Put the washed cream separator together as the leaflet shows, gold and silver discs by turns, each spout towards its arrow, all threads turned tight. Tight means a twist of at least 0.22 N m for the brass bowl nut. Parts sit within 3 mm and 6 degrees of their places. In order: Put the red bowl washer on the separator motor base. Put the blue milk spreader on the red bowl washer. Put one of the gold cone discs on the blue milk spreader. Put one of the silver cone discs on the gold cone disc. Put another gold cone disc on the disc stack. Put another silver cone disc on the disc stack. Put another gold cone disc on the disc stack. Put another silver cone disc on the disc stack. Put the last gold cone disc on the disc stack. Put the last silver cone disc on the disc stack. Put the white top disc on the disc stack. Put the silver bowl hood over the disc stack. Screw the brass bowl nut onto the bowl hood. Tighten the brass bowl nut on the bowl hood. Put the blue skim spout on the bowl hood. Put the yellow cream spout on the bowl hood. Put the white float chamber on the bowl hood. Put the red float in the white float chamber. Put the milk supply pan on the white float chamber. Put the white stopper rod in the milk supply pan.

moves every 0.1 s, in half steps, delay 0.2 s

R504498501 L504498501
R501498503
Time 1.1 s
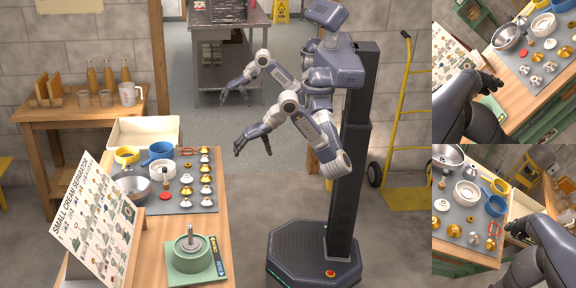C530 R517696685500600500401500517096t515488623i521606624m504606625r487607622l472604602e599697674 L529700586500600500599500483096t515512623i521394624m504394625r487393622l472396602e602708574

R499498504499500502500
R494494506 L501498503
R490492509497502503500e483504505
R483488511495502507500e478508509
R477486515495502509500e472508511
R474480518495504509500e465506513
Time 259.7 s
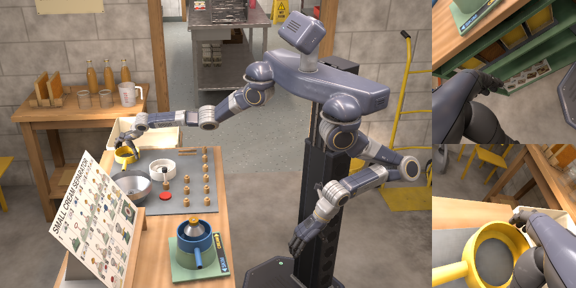C530 R386765699496600503422495562096t515475615i521618616m504621615r488621613l472617593e488709678 L574763530523597506596477514096t515512623i521394624m504394625r487393621l472396602e656707562

Rt500504502m500495503
Ri500496503m500495503r499494504l500495504
Rt500502501i500499501m500496503r499494504l500493505
Rt500501501m500496503r500494503l500492505
Rt500502501m500496503r500494503
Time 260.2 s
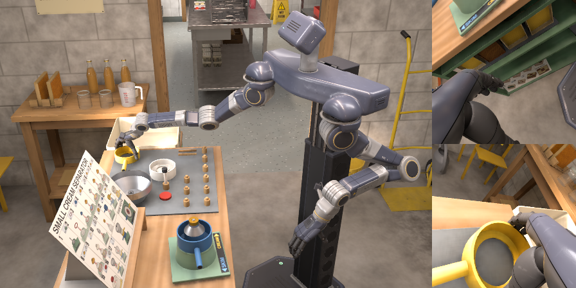C530 R386765699496600503422495562096t515479617i521616619m504616619r488615617l472609599e488709678 L574763530523597506596476514096t515512623i521394624m504394625r487393621l472396602e656707562

Rt500502502m500495503r500494502
Rt500503502m500495503r500495501l499500500
Rt500501500i500496502m500499500r501500500l499503498
Rt500507502i500493503m500498500r500501500
Rt499511503i500492503m500497500r500499500
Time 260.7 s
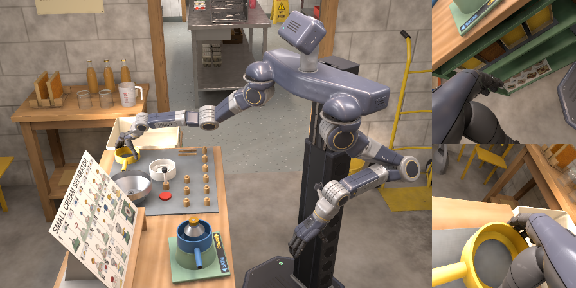C530 R386765699496600503422495562096t515480619i521615619m504611623r487608621l472601604e488709678 L574763530523597506596477514096t515512623i521394624m504394625r487393621l472396602e656707562

Rt499512503i500492503m500495501r500498501
hold
Rt499509502m501494501r500497501
Rt498508501i499490503m501493501r501495501
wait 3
R502478498
R506456493500496500500e510496519
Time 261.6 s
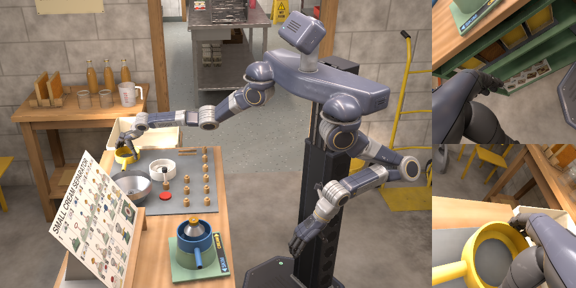C530 R386765699496600503422495562096t516484620i521613620m504612622r488609620l471604602e488709678 L574763530523597506596477514096t515512623i521394624m504394625r487393621l472396602e656707562

R519434471500482500500
R533426444500468500500
R545428420500456500500
R552436407500448500500t497507501r500497501
R555446400500444500500e540520515
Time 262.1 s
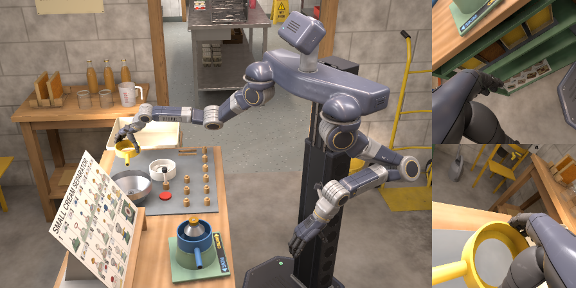C530 R390751691495600503412494548096t516485620i521613620m504612622r488609620l471604602e493711682 L574763530523597506596477514096t515512623i521394624m504394625r487393621l472396602e656707562

R558454398498442498500
R558458396498442498500
R559460394498440498500
R559462392498440498500e507502506
R559466392500440500500e501496506
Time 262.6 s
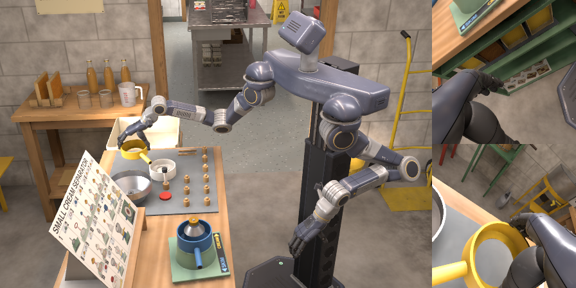C530 R405738663494600500400494498096t516484620i521613620m504612622r487609620l471604602e503717685 L574763530523597506596476514096t515512623i521394624m504394625r487393621l472396602e656707562

R559468394500440500500
R559470392498438498500
R560470390498438498500
R558472390498438500500t497507501r501496501e471486491
R557474392498440500500e464482488
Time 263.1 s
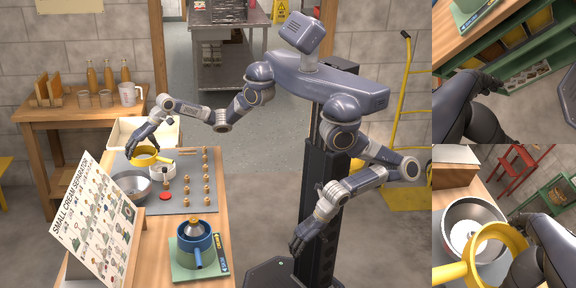C530 R420729634496600498417495444096t515484620i521613620m504612622r487609620l471604602e502717685 L574763530523597506596477514096t515512623i521394624m504394625r487393621l472396602e656707562

R559474392500440500500e458480478
R560474390500438500500e453478471
R560476390498438498500e449476464
R559480392498440498500e447474455
R559480392498440500500e446472447
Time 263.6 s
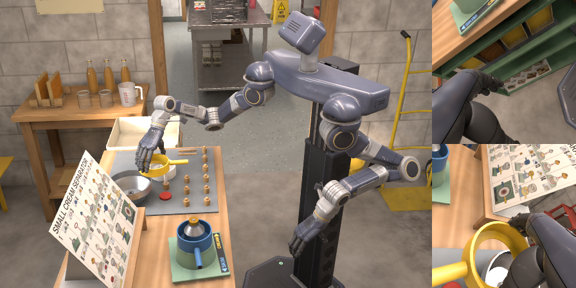C530 R436723605497600496461495408096t515484620i521613620m504612622r488609620l471604602e492712680 L574763530523597506596477514096t515512623i521394624m504394625r487393621l472396602e656707562

R559482392498440500500e447470435
R560482390500440500500e447468425
R560484390500440500500e452466413
R559486392498440500500e458464404
R559488392498440500500t498506501e466460396
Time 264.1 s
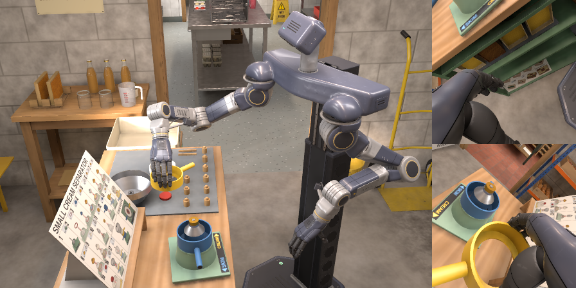C530 R452718575500600496517496402096t515484620i521613620m504612622r488609620l471604602e477704664 L574763530523597506596477514096t515512623i521394624m504394625r487393621l472396602e656707562

R559490392498440500500
R559494392500440500500
R559502392500440500500
R555516402498446502500
R545530420498456502500
